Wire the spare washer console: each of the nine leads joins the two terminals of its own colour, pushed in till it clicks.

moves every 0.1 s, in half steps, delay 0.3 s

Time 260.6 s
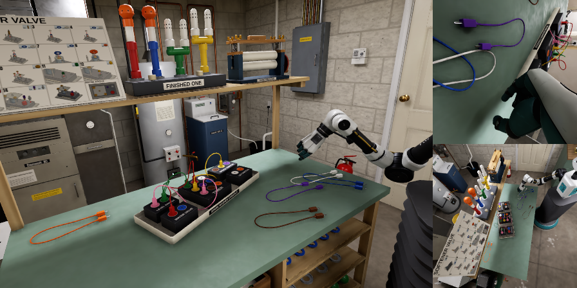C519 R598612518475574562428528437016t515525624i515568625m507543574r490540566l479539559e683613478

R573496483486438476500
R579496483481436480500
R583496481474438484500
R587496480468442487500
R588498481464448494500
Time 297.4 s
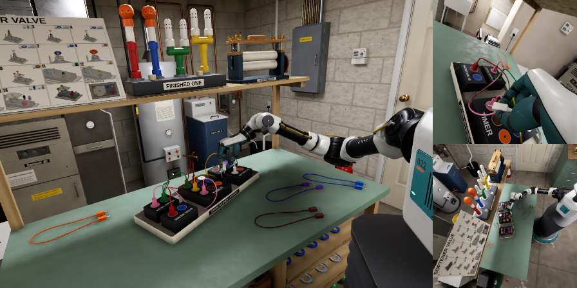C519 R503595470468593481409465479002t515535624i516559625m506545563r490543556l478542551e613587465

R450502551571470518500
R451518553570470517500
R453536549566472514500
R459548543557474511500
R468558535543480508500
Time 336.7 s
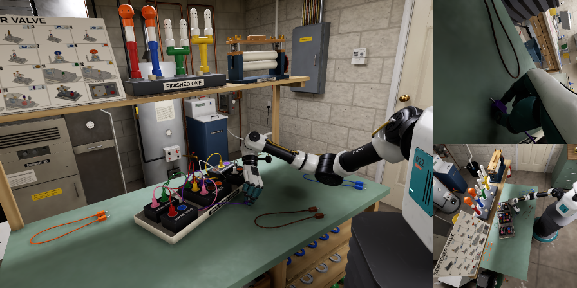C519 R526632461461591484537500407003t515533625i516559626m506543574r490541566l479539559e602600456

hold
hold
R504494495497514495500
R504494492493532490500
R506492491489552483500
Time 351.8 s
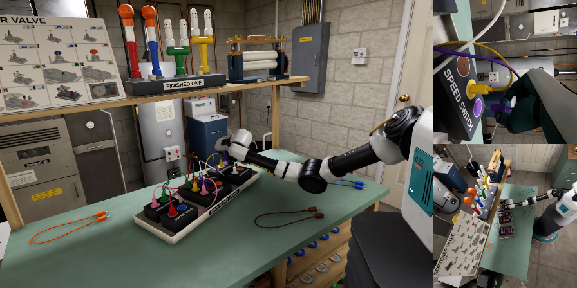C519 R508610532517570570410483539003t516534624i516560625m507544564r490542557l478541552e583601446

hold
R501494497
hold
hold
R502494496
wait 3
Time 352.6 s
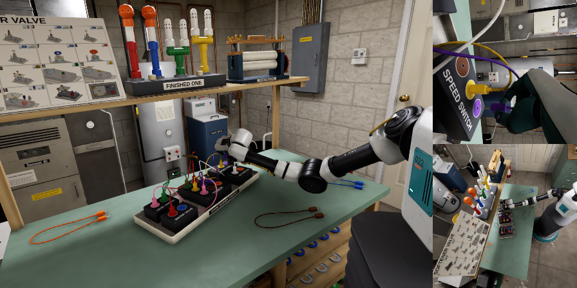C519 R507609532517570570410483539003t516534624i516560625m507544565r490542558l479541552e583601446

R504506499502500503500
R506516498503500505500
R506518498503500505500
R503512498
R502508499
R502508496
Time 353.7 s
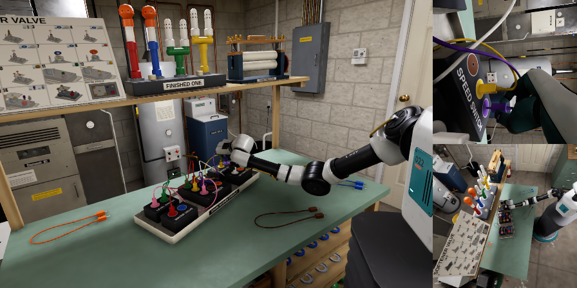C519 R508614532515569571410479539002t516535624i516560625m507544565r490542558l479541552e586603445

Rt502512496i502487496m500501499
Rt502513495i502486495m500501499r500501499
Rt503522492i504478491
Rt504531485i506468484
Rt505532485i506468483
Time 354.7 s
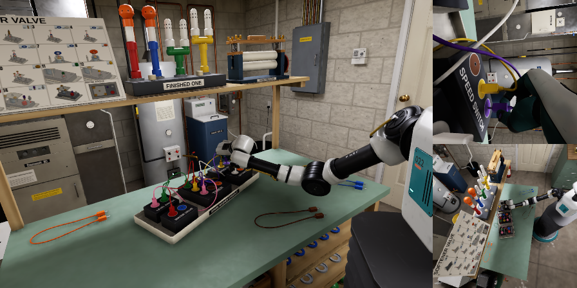C519 R508615533515569571410479539000t513537624i516559625m507545563r490543556l478542551e586603445

R504514499
hold
hold
R503504498t506531485i506467483
R503498498t505523490i504475488m500500502r500499501l500499501
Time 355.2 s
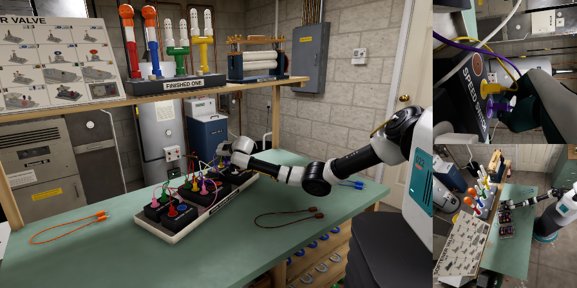C519 R508616533515569571410479539000t513538623i516560625m507545563r490543556l478542551e586603445

R503496498t503506498i501491497m500499504r500498506l501498505
R502494499t502494501i499503500m500499509
Rt502492501i499504500m500499505l500498506
R502494496501500497500t502493501i499504500r500500502l500499504
R501486497497500492500t501496500i500503500m499500502r500500502
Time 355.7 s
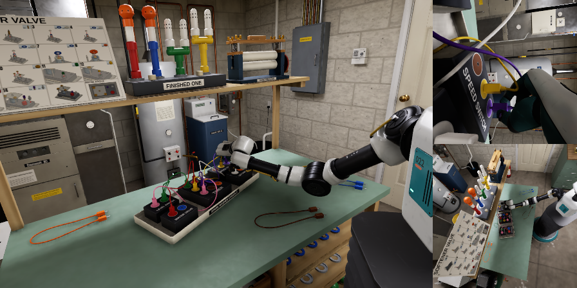C519 R508616533515569571410479539001t513537624i516560625m507545565r490542558l478541553e586603445

R499478498495498484500t500499500i500502500
R498474501492498481500m500500502r500500502
R497476499491500479500i500499500m500500503l500500501
R499482498t500501500
R499488496498500494500m500500503r500499501
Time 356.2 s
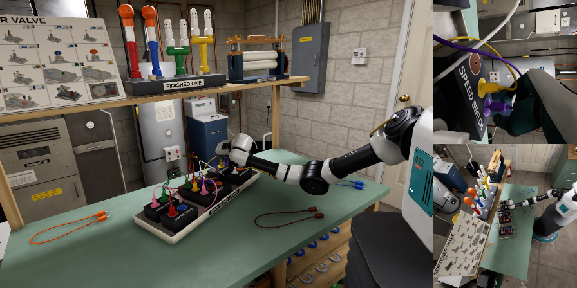C519 R508614533519569570409485539010t515529624i515565625m506544572r490541564l479539559e584602445

hold
Rm500501502
hold
hold
hold
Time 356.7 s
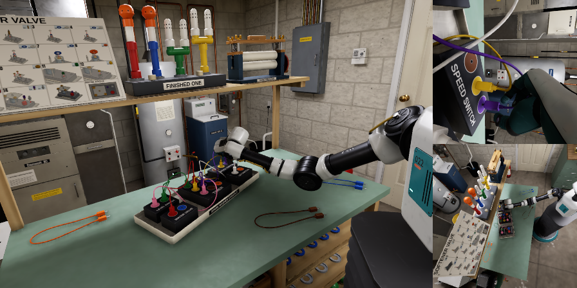C519 R508611533525570567408495540009t515530624i515564625m506543575r490540566l478539560e579598445

R502496499
Rm500500499
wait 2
Rt500505500i500496500
hold
Rt499505500i500496500
Rt499505500i500496500
Rt500504500i501496500
Rt500505500i501500500
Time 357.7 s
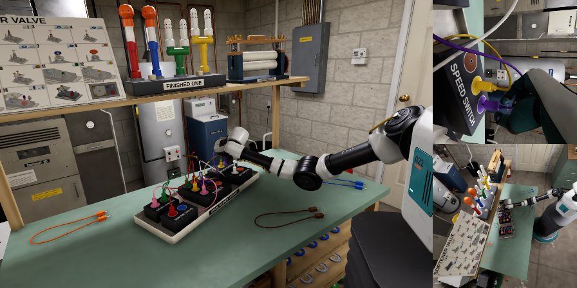C519 R508611533525570567408495540004t515533624i516561625m506543574r490540566l478539560e579598445

Rt500505500i500501500
Rt500503499i500496499
Rt501507497i501489497m500500498r500500498l501501498
Rt502509497i502487497m500500497r500500497
Ri502489497m500500497l501500497
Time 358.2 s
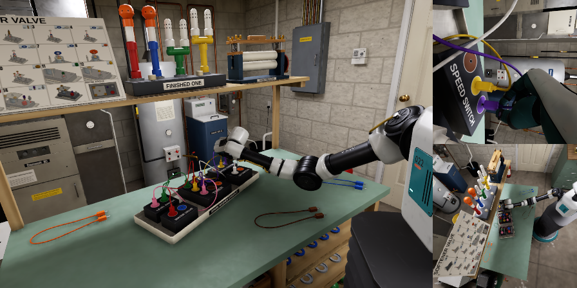C519 R508611533525570567408495540000t515539625i516560626m506544574r490540566l478539560e579598445

Rm500500497r500500497l501500497
Rt501509497m500500497r500500497
Ri501490497m500500497l500500498
Rm500500497r499500497l500500498
R502500496
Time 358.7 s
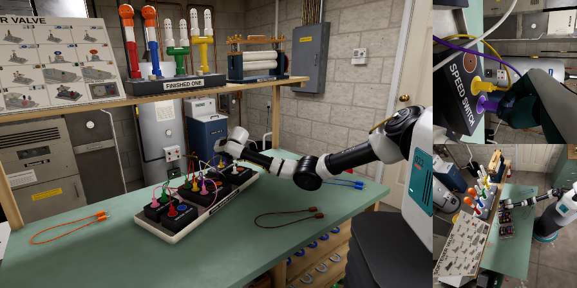C519 R508611533525570567408495540000t515540624i516557626m506543571r491540563l479539557e579597446

R502504496m500500497r500501497l500501498
R503510498t502512496i502488496m500500497l500501498
R503518498t502514495i502486494r500501498
R506524498t503516494i503483493m500501498r499501499l500501498
R505526497t503517494i503482493
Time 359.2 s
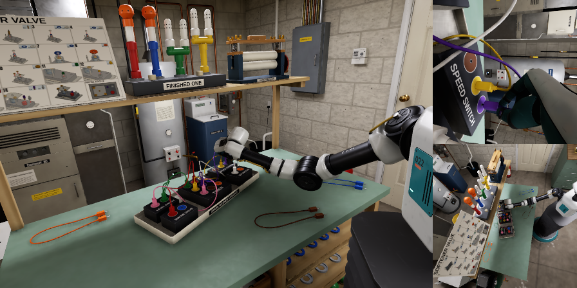C519 R508611533525570567408495540000t514540624i516557626m507544566r490541558l479540553e579598445

R506526498t504519493i504480492r500501499l500501499
R504526499t504520492i504479491r500502499
R504528499
hold
hold
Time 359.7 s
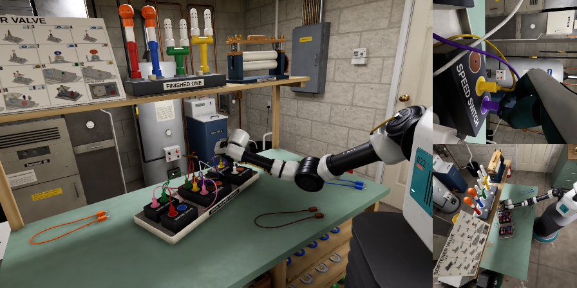C519 R508613533524569568408493539000t513541624i516557626m507545563r490542556l478542551e580599445

R503518501
R503508501
R502498499
R502490499
R503490498
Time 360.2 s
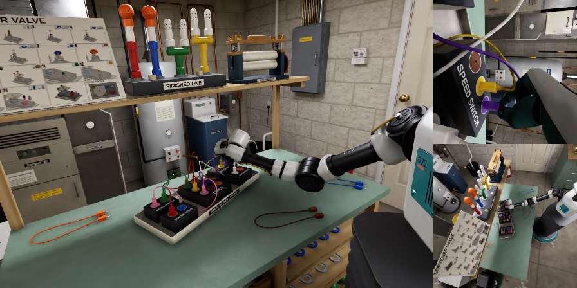C519 R508613533524569568408493539000t513541624i516557626m507545563r490543556l478542551e580599445

hold
Rt503517493i503482493
Rt502511496i502488496m500501499
Rt502509497i502490497
hold
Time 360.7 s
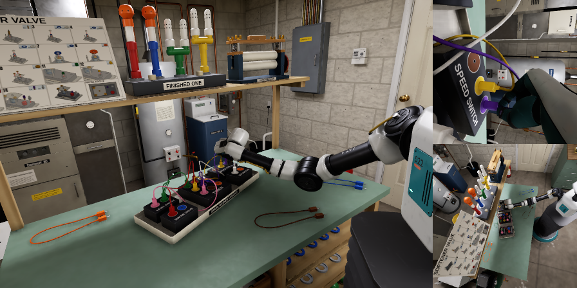C519 R508613533525570567408495540000t514541624i516556626m507545563r490543556l478542551e579598445

hold
R502492496
hold
hold
hold
Rt500504498i500495498m500499503r500499502l500499501
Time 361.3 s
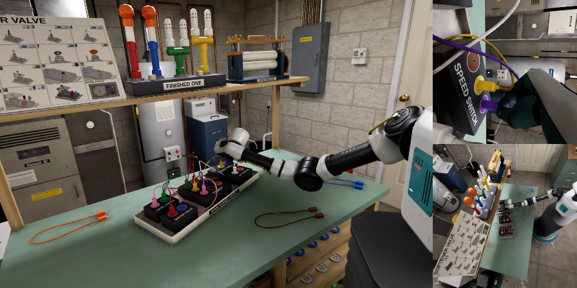C519 R508612533525570567408495540000t515540624i517556626m507546562r490543556l478542551e580598445

Rt500494499i499505499r500499504l501499503
Rt500487500i499511500m500499510r500497507l501498507
Rt500486500i499512500m500499506r500498508l500499504
Rm500500505r500499505
Rt500496500m500500503r500500502l500500502
Ri500501500r500500501
Rr500500501
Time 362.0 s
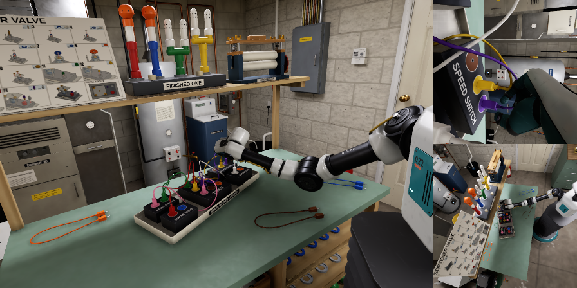C519 R508612533525570567408495540010t515529624i516565626m507544571r490540563l478540556e580598445

Ri500499500m499500501l501500501
hold
Rm500500501l500500501
R499494496
R498486489
R496476479
R491462465
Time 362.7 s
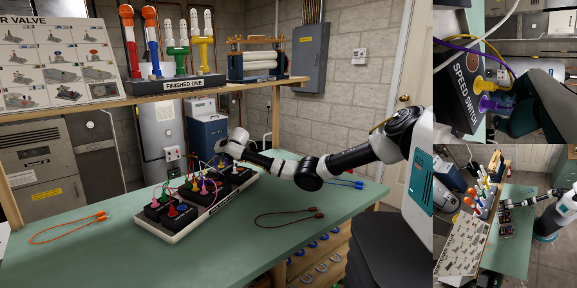C519 R508612533525570567408495540016t515525624i515568626m506543574r490540566l479540559e579598445

R490452452498498501500
R498448439493494497500
R517454431487488492500
R542466422481476486500
R562478416475464480500
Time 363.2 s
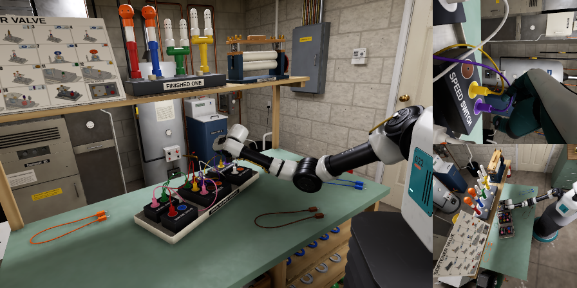C519 R506606527525570567408495539016t515525624i515568626m507544574r490540566l478540559e578599444

R570494413474456474500
R569502416474450472500
R565512421477446469500
R560518427480446470500
R549520439483454475500
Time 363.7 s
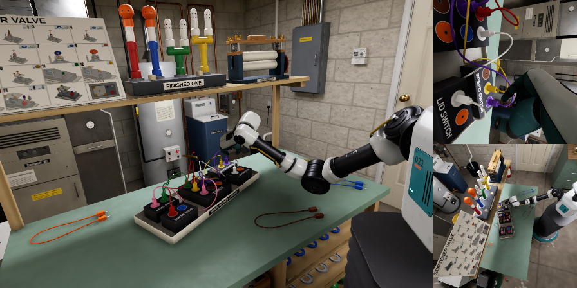C519 R516600508520577561402511517016t515525624i515568626m507544574r490540566l478540559e588602447

R537516454487464480500
R521508474492478488500
hold
hold
hold
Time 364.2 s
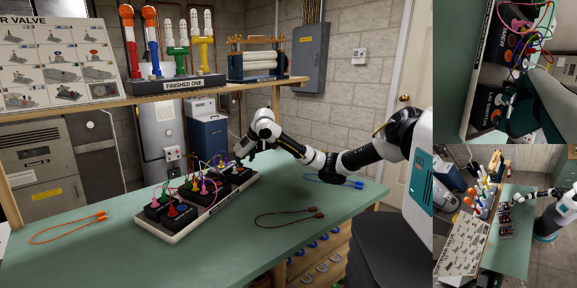C519 R529604492514582556409532475016t515525624i515568626m507544574r490540566l478540559e606600458

R501496497500500500500
R504498495499498498500
R514504481497492492500
R528512467494486487500
R537518459493482486500
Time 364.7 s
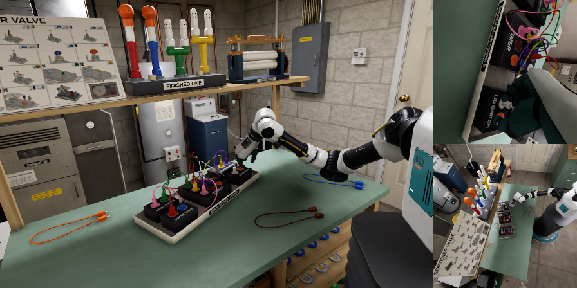C519 R530605491513582555411534471016t515525624i515568626m507544574r490540566l478540559e608599459

R536518460492482484500
R525510472495488489500
hold
hold
hold
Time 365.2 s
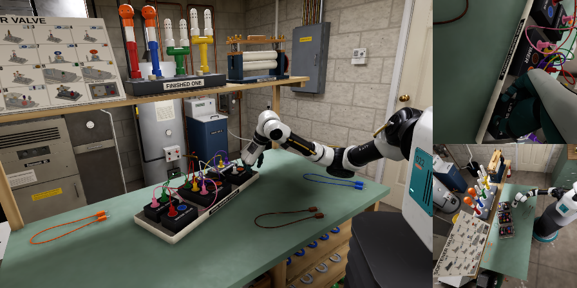C519 R537609483516583553420542458016t515525624i515568626m507544574r490540566l478540559e615597461

hold
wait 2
R498500497
R496500498
hold
hold
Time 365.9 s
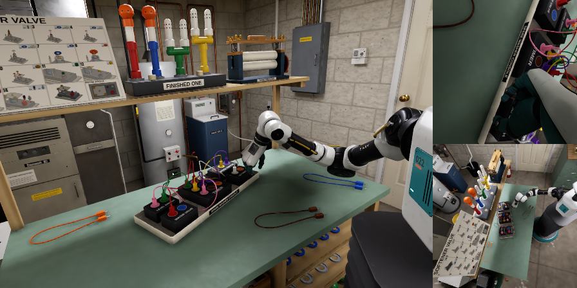C519 R537609483516583553420542457016t515525624i515568626m507544574r490540566l478540559e615596462

hold
hold
B498498500
B494494500
B489490501
B485485501
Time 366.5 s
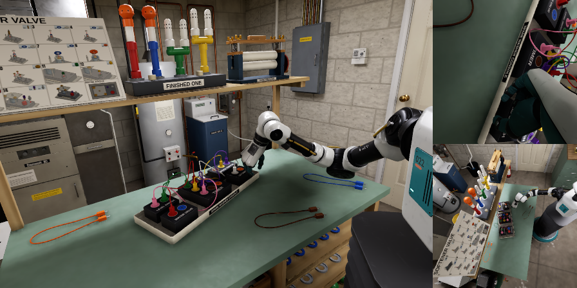C519 R537610483516583553420542458016t515525624i515568626m507544574r490540566l478540559e614597461

B481481501
B478478501
B475475501
B472472501
B469469501
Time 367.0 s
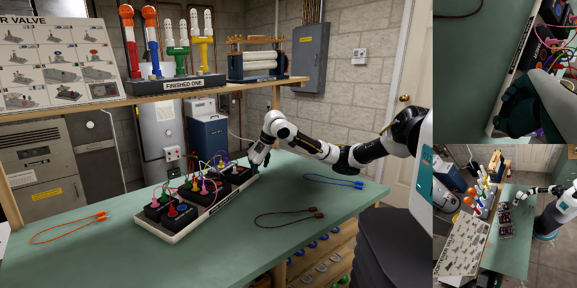C519 R545610488516583553420542457016t515525624i515568626m507544574r490540566l478540559e622597466

B467468501
R503496498 B466467502
B466466502
B466466501
B466467501
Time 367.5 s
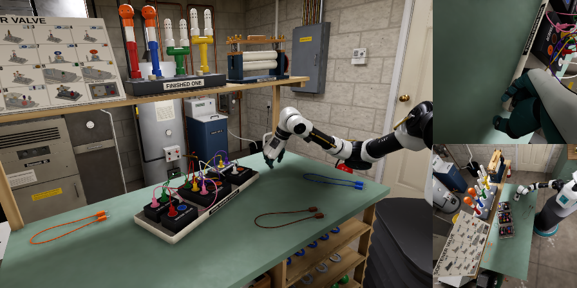C519 R565610500515584553420542457016t515525624i515568626m507544574r490540566l478540559e643597479

B467468502
B469469502
B471471501
B474475501
B477478501
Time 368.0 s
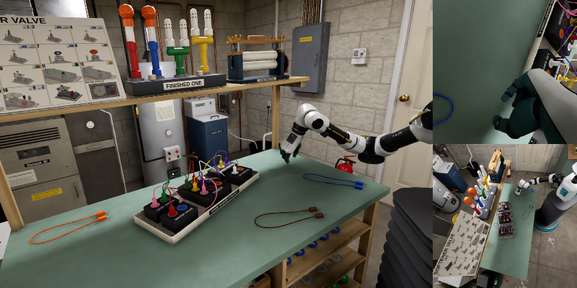C519 R585610512515583553420542456016t515525624i515568626m507544574r490540566l478540559e663597492

B482481501
B485485500
B489489500
B494494500
hold
